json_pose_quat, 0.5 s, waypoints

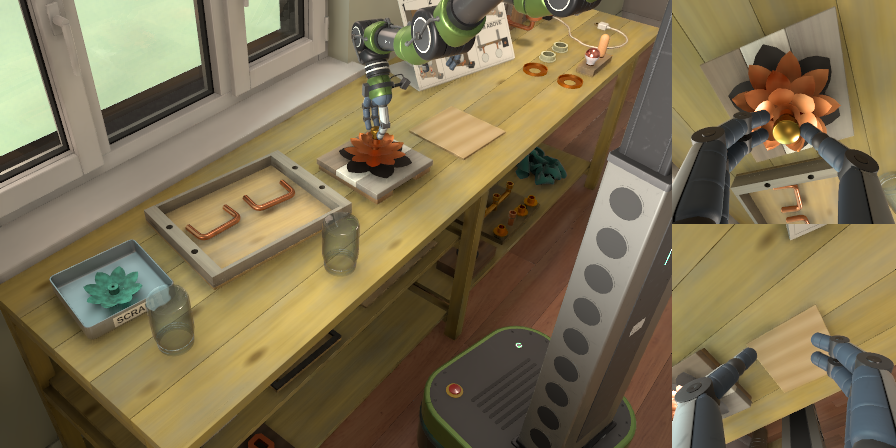R 675 -211 169, 0 0 -100, -31 -95 0, 59, tips 0 -39 145, 12 38 147, -12 37 147. L 570 107 130, 1 0 -100, -95 31 -1, 33, tips 0 26 146, 12 -23 147, -12 -24 147. Base. Camera -541 1098 1059, 60 -47 -64, -61 -79 1
{"right": {"position": [0.675, -0.211, 0.169], "rotation": [0.001, -0.988, 0.156, 0.002], "gripper": 0.059, "thumb": [0.000, -0.039, 0.145], "index": [0.012, 0.038, 0.147], "middle": [-0.012, 0.037, 0.147]}, "left": {"position": [0.570, 0.107, 0.130], "rotation": [0.003, -0.589, 0.808, -0.003], "gripper": 0.033, "thumb": [0.000, 0.026, 0.146], "index": [0.012, -0.023, 0.147], "middle": [-0.012, -0.024, 0.147]}, "base": [0.000, 0.000, 0.000]}

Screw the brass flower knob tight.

{"right": {"gripper": 0.060, "middle": [-0.012, 0.038, 0.147]}, "left": {"position": [0.569, 0.108, 0.131], "rotation": [-0.001, -0.956, 0.293, 0.002], "gripper": 0.030, "thumb": [0.000, 0.023, 0.145], "index": [0.012, -0.024, 0.147]}}
